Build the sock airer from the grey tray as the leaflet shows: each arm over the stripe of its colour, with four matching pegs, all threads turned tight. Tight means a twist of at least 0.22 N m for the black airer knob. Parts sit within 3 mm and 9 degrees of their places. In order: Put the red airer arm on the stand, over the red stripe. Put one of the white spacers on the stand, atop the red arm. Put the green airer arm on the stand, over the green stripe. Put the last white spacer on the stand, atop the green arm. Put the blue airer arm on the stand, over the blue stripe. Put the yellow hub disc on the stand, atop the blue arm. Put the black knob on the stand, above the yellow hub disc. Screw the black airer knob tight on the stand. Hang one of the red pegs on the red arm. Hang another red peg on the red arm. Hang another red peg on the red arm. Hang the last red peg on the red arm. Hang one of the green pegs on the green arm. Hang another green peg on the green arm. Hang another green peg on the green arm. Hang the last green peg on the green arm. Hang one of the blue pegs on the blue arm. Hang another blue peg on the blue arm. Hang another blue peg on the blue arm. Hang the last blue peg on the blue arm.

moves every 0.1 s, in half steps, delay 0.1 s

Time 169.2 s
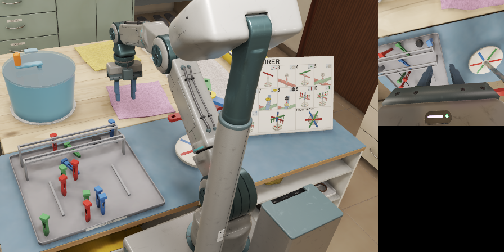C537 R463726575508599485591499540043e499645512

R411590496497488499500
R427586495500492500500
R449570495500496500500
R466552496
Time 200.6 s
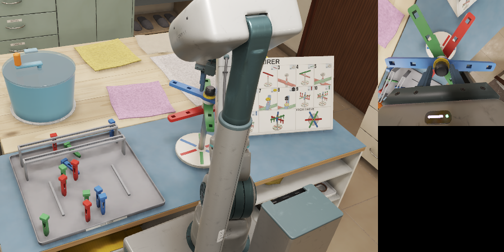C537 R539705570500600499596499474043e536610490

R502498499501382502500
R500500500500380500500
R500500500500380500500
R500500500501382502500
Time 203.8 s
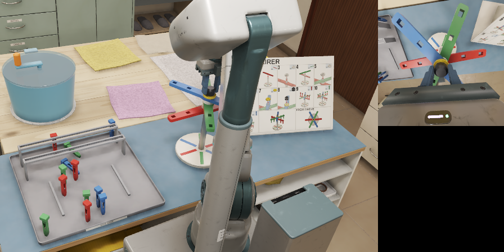C537 R540705571500600500597500524033e538609490

R497502495497620499500
R497502495497618499500
R495502496497618499500
R495502496497618499500
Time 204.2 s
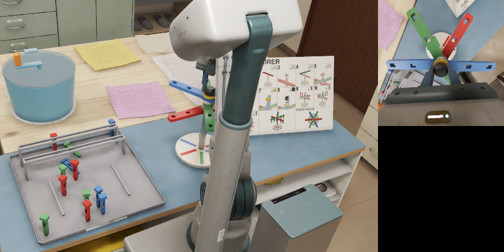C537 R540705571500600501582500443033e533610490

R495502496497618499500
R495502496497618499500
R493502497497618499500
R493502497496620501500
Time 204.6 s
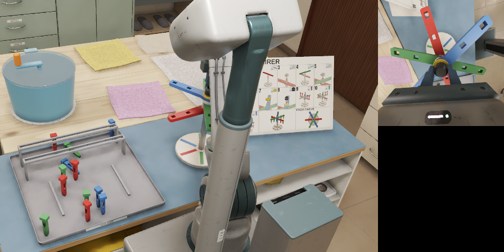C537 R540705571500600501511501401033e527610490

R493504497496620501500
R493504497496614501500
R492504498496594501500
R493504500496568501500
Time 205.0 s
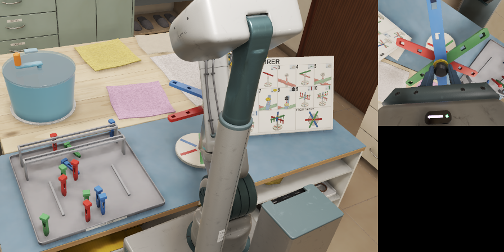C537 R540704570500600501435501424033e522612490

R493504500498536501500
R493504500498512501500
hold
hold
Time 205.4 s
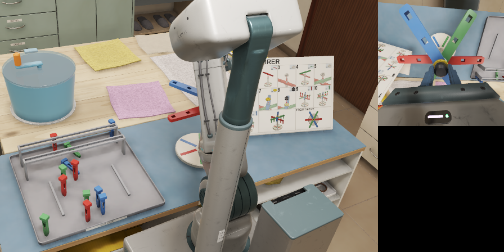C537 R540704570501600500419501441033e520613491

R493504500498498501510
hold
R497502499
hold
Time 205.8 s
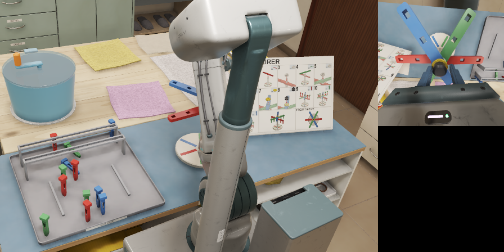C537 R539705570501600500419500441043e520613491

R502500499501496502500
R500500500501474502500
R503500501500446500500
R503498501500416500500
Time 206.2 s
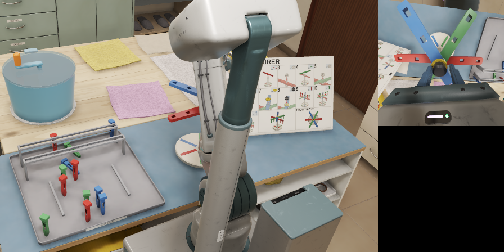C537 R539705570500600500427500432043e522612491

R500498500501394502500
R497498499501384502500
R499500498501382502500
R500500500501382502500
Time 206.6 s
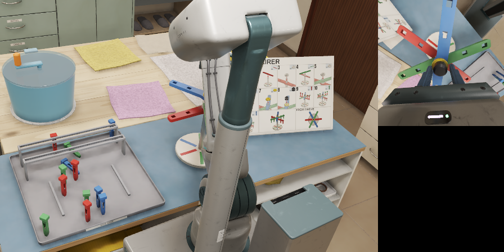C537 R539705570500600500493500400043e527611490

R503500501501380502500
R500498500501380502500
R500498500501382502500
R500500500501382502500
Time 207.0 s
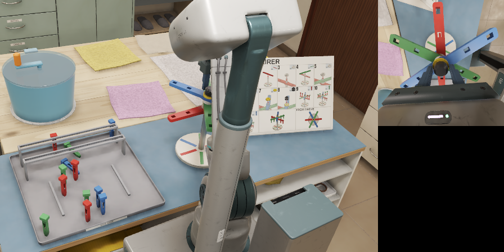C537 R539705570500600500570500429043e533610490

R500500500501382502500
R500500500500382500500
R500498500500382500500e531496499
R500500500501380502500
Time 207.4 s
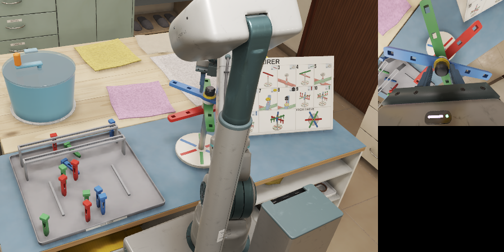C537 R539705570500600499600500505043e538609490

R503500501501380502500
R502500499501382502500
R499500498500382500500
R500500500500382500500
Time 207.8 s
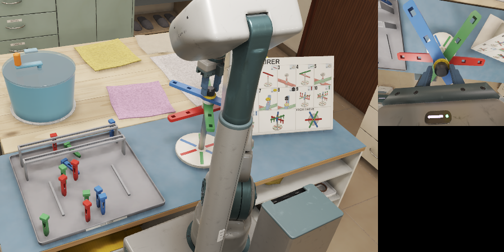C537 R539705570500600500562500578043e544609490

R500500500501382502500
R500500500501382502500
R500500500501380502500
R500500500500380500500
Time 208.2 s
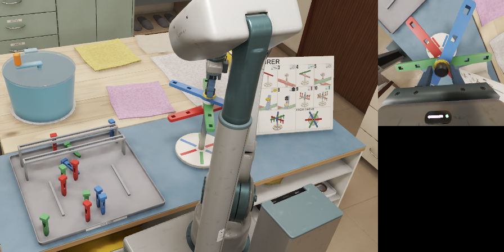C537 R539705570500600500483500599043e549609490

R501498502500386500500
R500498500500406500500
R500500500500432500494
R500502500500464500500
